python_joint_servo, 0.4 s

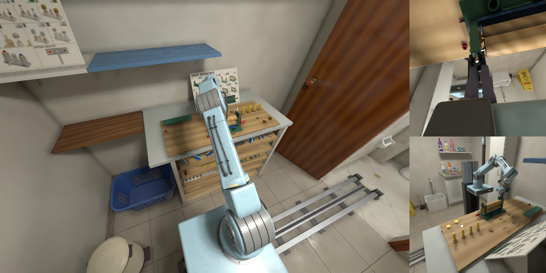R joints 0 56 -28 57 -15 103 -56, 661 -140 1009, -26 -1 -96, 1 -100 0, 6. Torso joints 554. Base. Camera 16 156 1543, 65 -25 -72, -35 -94 0
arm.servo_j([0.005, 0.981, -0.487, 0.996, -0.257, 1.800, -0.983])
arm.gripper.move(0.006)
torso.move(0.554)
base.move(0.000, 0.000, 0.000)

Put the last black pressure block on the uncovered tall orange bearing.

arm.servo_j([0.005, 0.991, -0.483, 1.011, -0.240, 1.767, -0.969])
arm.gripper.move(0.000)
